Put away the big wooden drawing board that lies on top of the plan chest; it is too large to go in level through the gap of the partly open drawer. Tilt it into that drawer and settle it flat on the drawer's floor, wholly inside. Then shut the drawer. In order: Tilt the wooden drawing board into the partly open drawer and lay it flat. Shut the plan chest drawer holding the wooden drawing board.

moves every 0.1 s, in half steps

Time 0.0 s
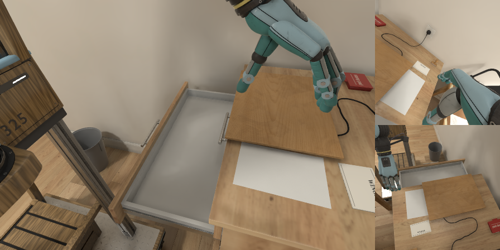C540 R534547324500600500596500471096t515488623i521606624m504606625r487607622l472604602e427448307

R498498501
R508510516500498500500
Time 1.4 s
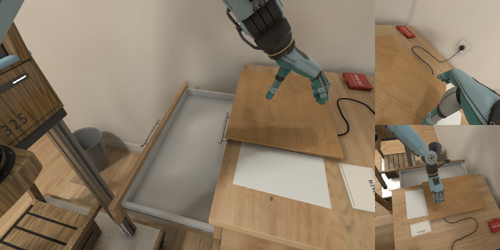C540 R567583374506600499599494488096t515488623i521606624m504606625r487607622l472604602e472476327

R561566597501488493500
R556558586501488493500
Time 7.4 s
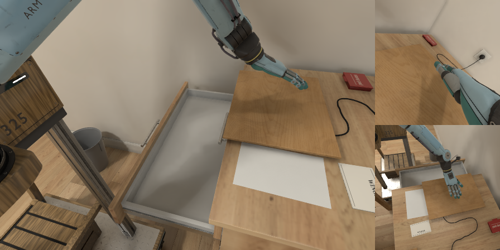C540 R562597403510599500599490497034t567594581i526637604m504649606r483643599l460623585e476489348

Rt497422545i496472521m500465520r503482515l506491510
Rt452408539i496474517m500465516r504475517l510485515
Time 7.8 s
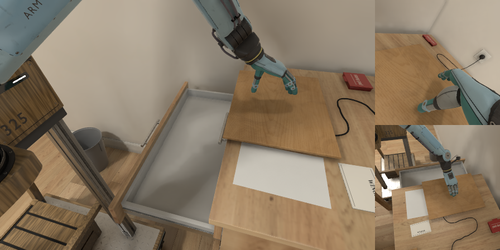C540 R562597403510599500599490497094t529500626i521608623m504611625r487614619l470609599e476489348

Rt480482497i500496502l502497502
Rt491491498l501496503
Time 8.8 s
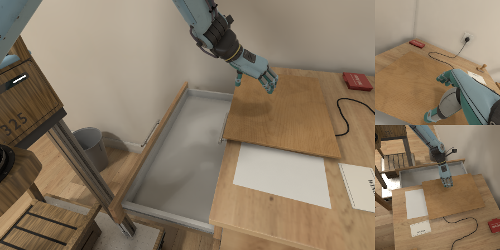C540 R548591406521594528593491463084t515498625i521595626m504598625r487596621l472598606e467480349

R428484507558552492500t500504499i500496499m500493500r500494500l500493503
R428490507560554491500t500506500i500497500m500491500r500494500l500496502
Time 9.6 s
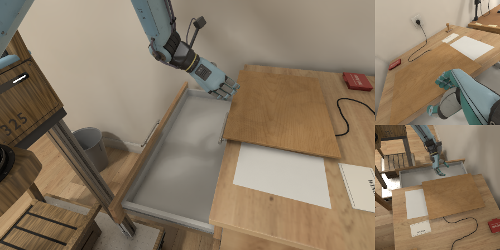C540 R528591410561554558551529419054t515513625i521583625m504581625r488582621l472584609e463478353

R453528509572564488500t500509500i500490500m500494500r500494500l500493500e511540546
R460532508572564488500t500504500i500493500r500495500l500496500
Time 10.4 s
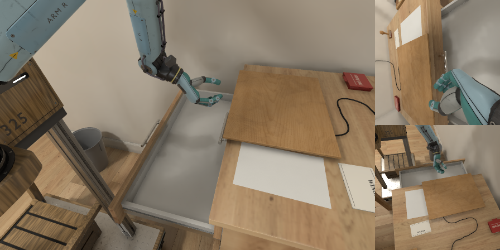C540 R521601412597508522506584446029t515524625i521568625m504569625r488569621l472571609e468495366

R502532504559554490500t500509498i500496499m500498499
R506530504557552490500t500501500i500499500m500499500r500501500l501499500
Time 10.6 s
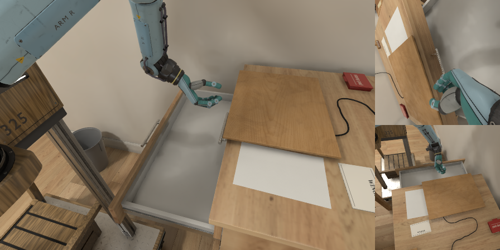C540 R522604412600502508501592460022t515529624i521565625m504567625r488567621l472568609e470499368

R508528503553548490500t500501500i500499500r500499500l501500500
R510526502549544492500t501509498i500495499m500497500
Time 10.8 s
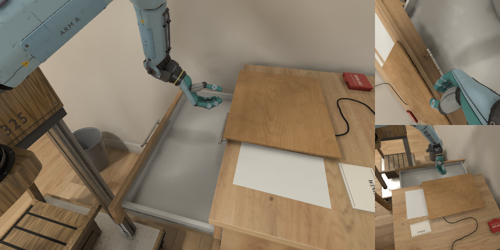C540 R522606412600500494499597475023t515528624i521565625m504567625r488567621l473569609e472502369

R513522500545540492500t500499500i501500500m500499500
R513518500541536494500t500498500i500501500
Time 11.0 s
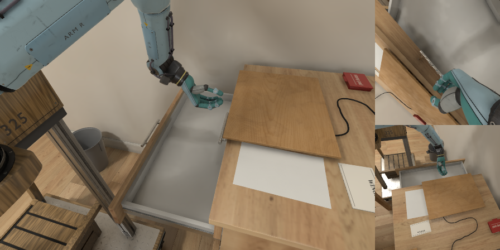C540 R524608411598499482499599487017t516532623i521563625m504565625r488566621l473569609e473505370

R513512500535530494500
hold
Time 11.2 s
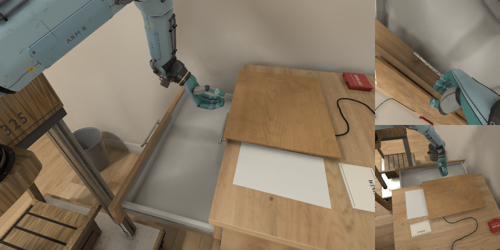C540 R525609411596500474500600498022t515528624i521565625m504566625r488566621l473569609e475507369

hold
hold
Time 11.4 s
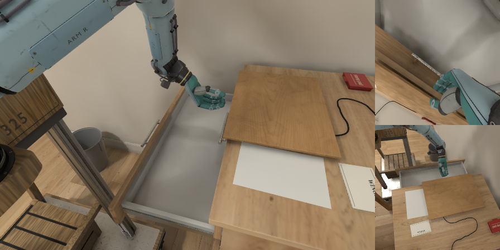C540 R525610411596500472500600500022t515528624i521565625m504566625r488566621l473569609e475508369

R499498498
R499498498500500500500
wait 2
R505498497
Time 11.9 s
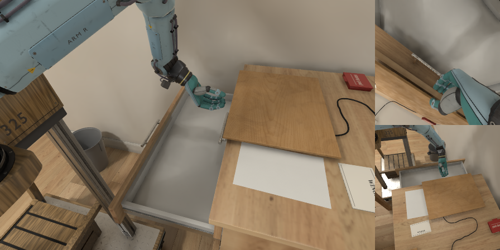C540 R525610411596500472500600500022t515528624i521565625m504566625r488566621l473569609e475508369

R515498495
R528498489
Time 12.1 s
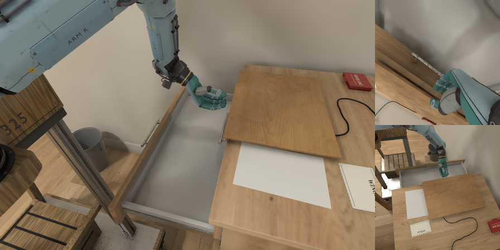C540 R527610410596500472500600500022t515528624i521565625m504566625r488566621l473569609e475508369

R538496486
R538498486
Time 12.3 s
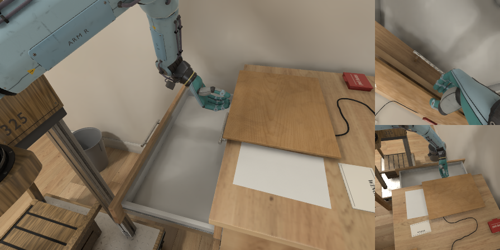C540 R530610409596500472500600500022t515528624i521565625m504566625r488566621l473569609e476508368

R534498488t500501500m500499500r500499500l500498500
R524498491t500504500i500496500m500496500r500496500l500495500
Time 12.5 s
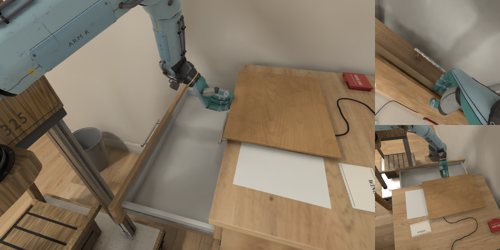C540 R533610408596500472500600500022t515528624i521565625m504565625r488566621l473568609e478508367

R517496494
Rm500495500r500496500l500495500
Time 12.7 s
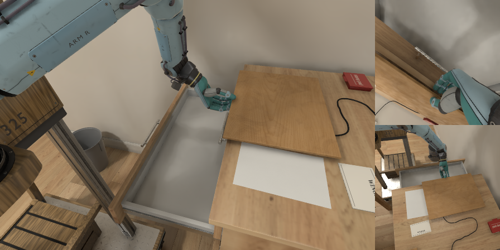C540 R534610408596501472499600500017t515531624i521563625m504562625r488563621l473564609e478508366

R507496497t500503500i500496500m500495500r500496500l500495500
Rt500503500i500495500m500495500r500496500l500495500
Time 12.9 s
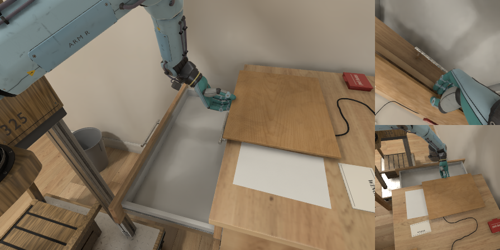C540 R534610408596501472499600500014t515532624i521563625m504559625r488560621l473561609e478508366

Rm500495500r500496500l500494500
Rt500498500i500494500m500495500r500496500l500494500
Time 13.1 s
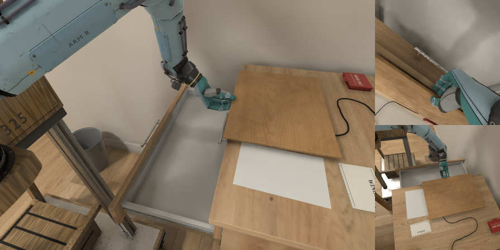C540 R533610408596501472499600500012t516533624i521562626m504556625r488558621l472558610e478508366

R507494497i500493499m500495500r500496500l500494500
R497494499i500492499m500495500r500496500
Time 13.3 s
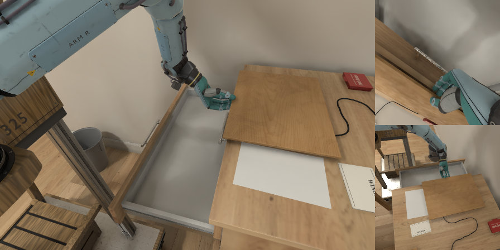C540 R533610408596501472499600500011t515531624i521560626m504554625r488555621l472554610e478508366

R487494502i500491499r500495500
R468494506i500493499m500500499
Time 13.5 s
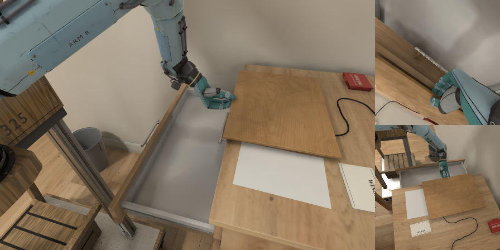C540 R533610408596501472499600500008t515531624i521554626m504554626r487553622l472553609e478508366

R451496514t500501500i500497500m500498499r500496500l500499500
R441496517t501511497i499495498m500495498r500499499l500497500
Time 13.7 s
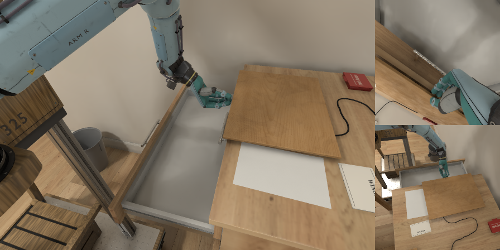C540 R529609410596500472500600500006t515531624i521552625m504552625r488551622l472553610e477508367

R443498516t501514496i499495497r500499499l500500499
R449498513t500508498i500500499m500500499r500503500l500504500
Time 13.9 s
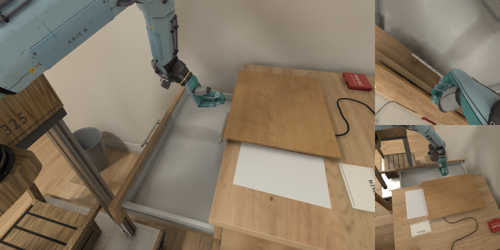C540 R524610411596500472500600500000t516539622i521550624m504549624r488551621l472551609e475508369

R459498511t499496501i500509501m500510501r500510501l499511500
R474498506t499490502i500513501m500514501r500512501l500513500
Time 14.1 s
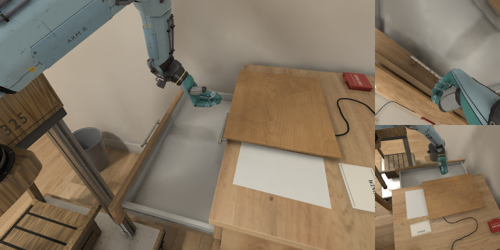C540 R521610412596500472500600500002t515538623i521555625m504555625r488556621l472558609e474507370

R486498502t499490502i500512501m500513501r500511500
Rl501507500
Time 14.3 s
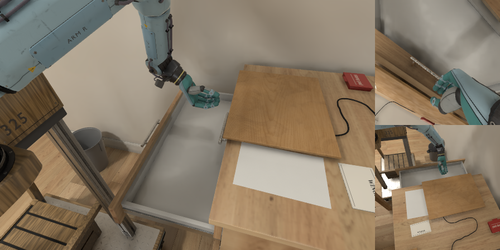C540 R520610412596500472500600500017t515531624i521563625m504563625r488563621l472565609e474507371

hold
hold
Rr500501500
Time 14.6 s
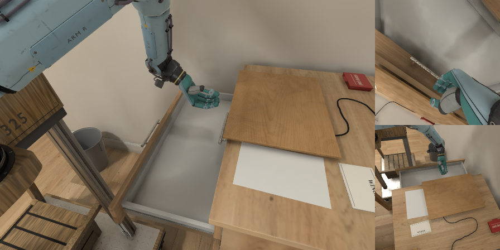C540 R520610412596500472500600500021t515529624i521565625m504565625r487565621l473567609e474507371

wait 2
R507498497
R516498492t500499500
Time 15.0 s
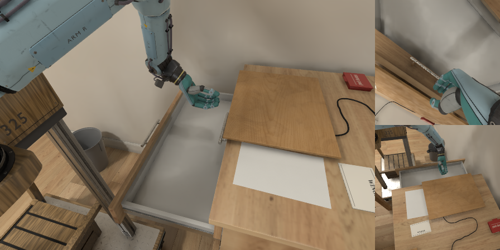C540 R520610412596500472500600500021t515529624i521565625m504565625r487565621l473567609e474507371

R532496487500498500500
R543496484500496500500
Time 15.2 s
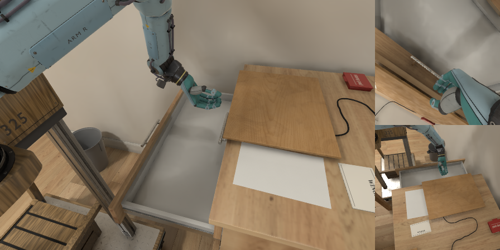C540 R522610411596500472500600500021t515529624i521565625m504565625r487565621l473567609e474507370

R550496483500494500500
R548496484
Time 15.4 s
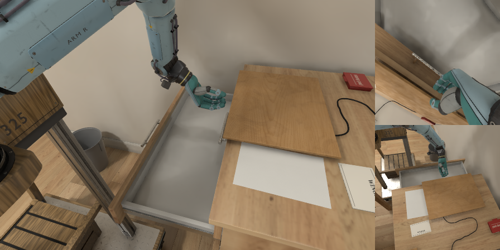C540 R527609410596500473500600500022t515528624i521565625m504565625r487565621l473567609e476507368

R538496486
R530496488
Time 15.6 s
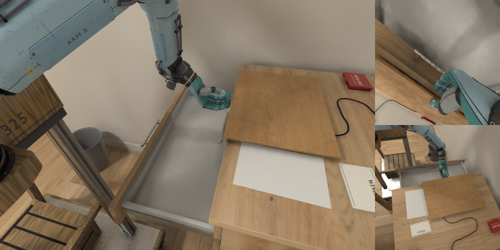C540 R530609409597500474500600500022t515528624i521565625m504565625r487565621l473567609e477507366

R523498492
R515498495
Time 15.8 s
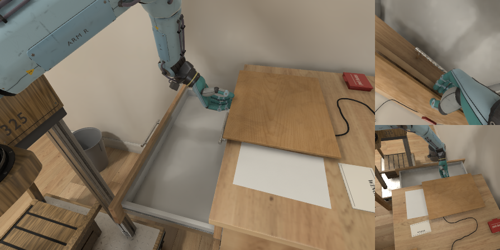C540 R533609408597500474500600500022t515528624i521565625m504565625r487565621l473567609e478507366

hold
hold
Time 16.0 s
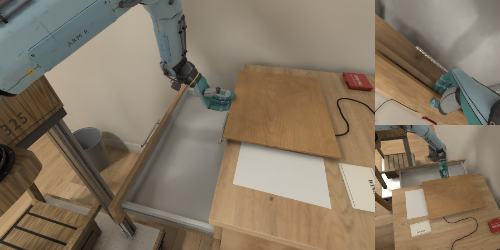C540 R533609408597500474500600500021t515528624i521564625m504565625r487565621l473567609e478507365

hold
Rt500503500i500497500m500497500r500497500l500497500
Rt500505500i500495500m500495500r500496500l500495500
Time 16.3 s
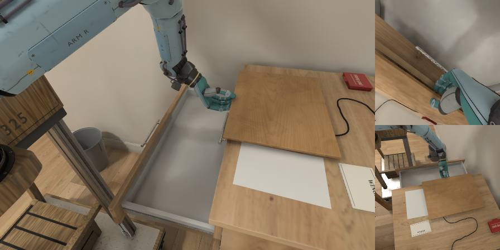C540 R533609408597500474499600500019t515529624i521564626m504564625r487564621l472566609e478507365

Rm500495500r500496500l500495500
Rt500504500i500494500m500495500r500496500l500495500
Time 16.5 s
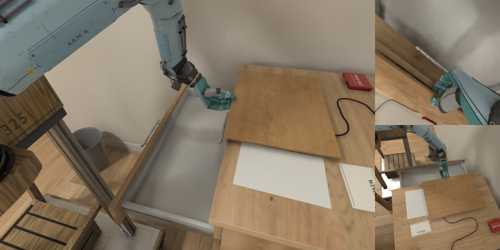C540 R533609408597501474499600500013t515533624i521561626m504560625r487562621l472562609e478507365

Rt500504500i500494500m500495500r500496500l500495500
Rt500504500i500494500m500495500r500496500l500495500
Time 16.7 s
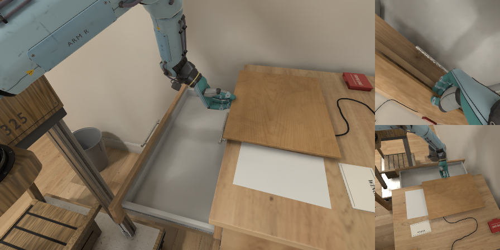C540 R534609408597500474500600500008t515535624i521557626m504557625r487559621l472559609e478507365

Rt500504500i500494500m500495500r500495500l500495500
Rt500501500i500498500m500499500r500495500l500494500
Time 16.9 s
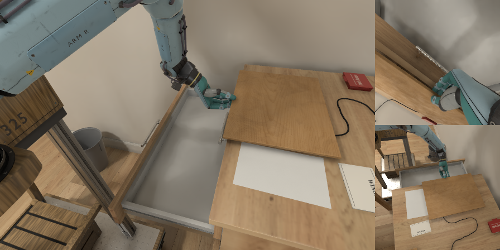C540 R534609408597500474500600500005t515535625i521556626m504556626r487556621l472556609e478507365

Rt502515494i499491496m501496497r500493500
Rt504530486i499484492m501492495
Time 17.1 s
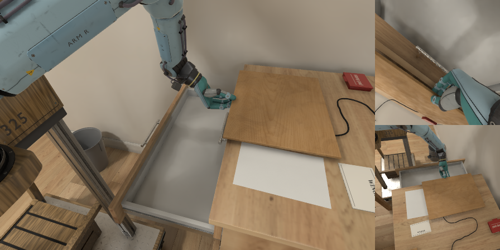C540 R534609408597500474500600500004t515536624i521555626m504555625r487555622l472553609e478507365

Rt506540477i498478488m501489494r501494497
Rr502491496
Ri497478489m500489495l500499500
Rr501493497
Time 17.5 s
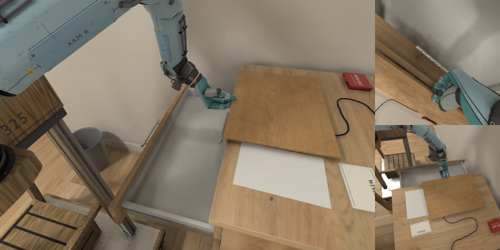C540 R534609408597500474499600499002t515538623i522554625m504555625r488555622l472552609e478507365

Rr501492496
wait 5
R494498501
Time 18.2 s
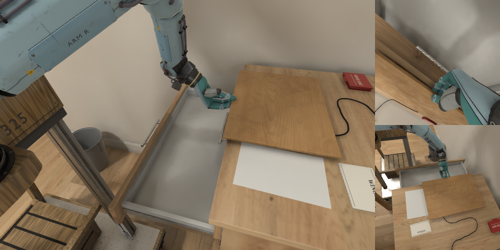C540 R534609408597500474499600499002t515538623i522554625m503555625r488555622l472552609e478508365

R487498502
R478498506
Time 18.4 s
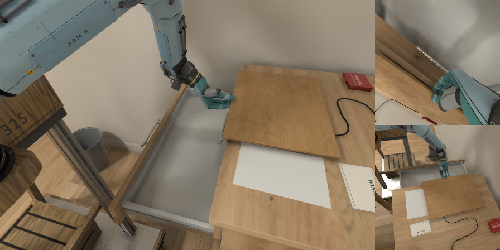C540 R533609408597500474499600499002t515538623i522554625m503555625r488555622l472552609e478507365

R469498508
R463498511
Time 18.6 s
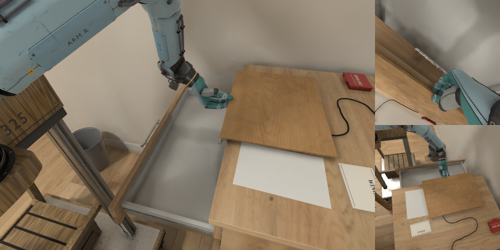C540 R531609409597500474499600499002t515538623i522554625m503555625r488555622l472552609e477507366

R459498511
R457498512
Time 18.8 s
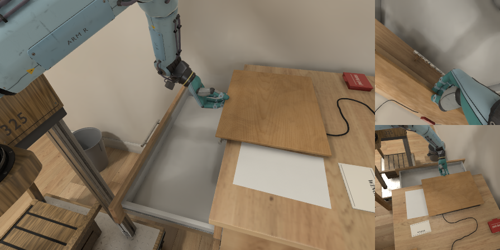C540 R527609410597500475499600499002t515538623i522554625m503555625r488555622l472552609e476507367

R457498512
R459498511
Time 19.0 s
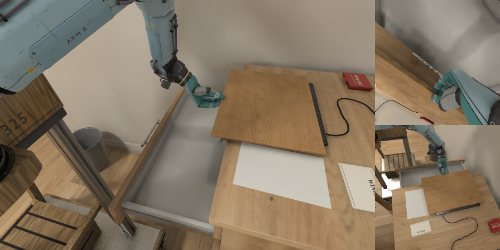C540 R524609411597500474499600499002t515538623i522554625m503555625r488555622l472552609e475507368

R462498509t503529486i498483492m501492496r501494497e482494518
R470498507t501511497i499494498m501497499r500498499
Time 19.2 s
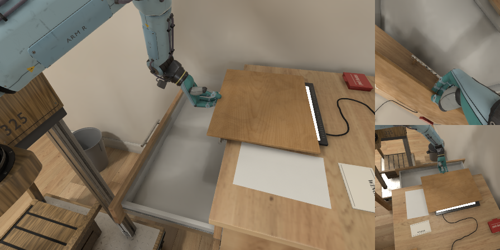C540 R521609412597500475499600499002t516538624i523554625m503555625r488555622l472552609e474507370

R477498507t500499500i499500500m500501500r500501500
Ri498501500l500501500
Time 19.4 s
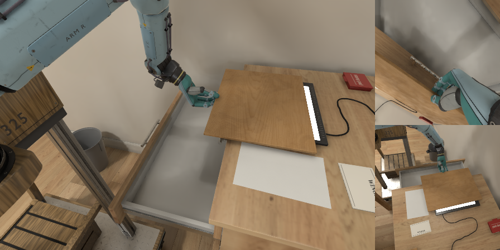C540 R520609412597500474500600499005t515536624i522556626m504556625r487556622l472552609e473506371

Ri500501500m499501500r500501500l500502500
Rt500500499i500501499r500501500
